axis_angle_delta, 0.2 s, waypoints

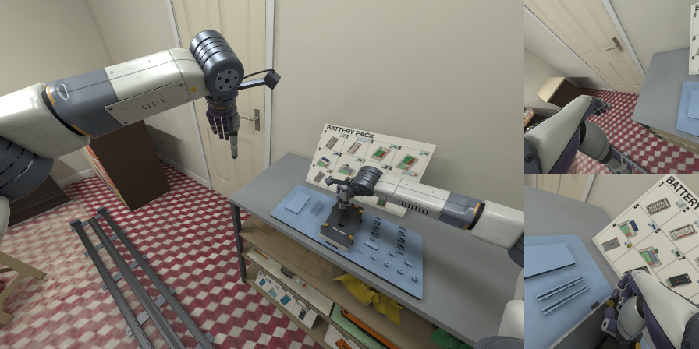R 568 -447 40, -1 0 -100, 92 -39 -1, 8, tips 17 31 107, 18 63 108, 7 44 72, -10 40 64, -22 39 58. L 589 -40 341, 0 0 -100, -100 0 0, 96, tips 15 12 123, 21 -106 124, 4 -106 125, -13 -107 122, -28 -104 102. Base. Camera 135 -20 557, 79 -18 -58, -23 -97 0

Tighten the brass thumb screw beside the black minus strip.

right position: 0.2 0.0 0.1; rotation: 0.02 -0.03 1.00 22.5; gripper: 0.8; thumb: 0.0 0.0 0.0; index: 0.0 -0.1 -0.1; middle: 0.0 -0.1 0.1; ring: 0.0 0.0 0.2; little: 0.0 0.0 0.2
left position: 0.0 0.0 0.0
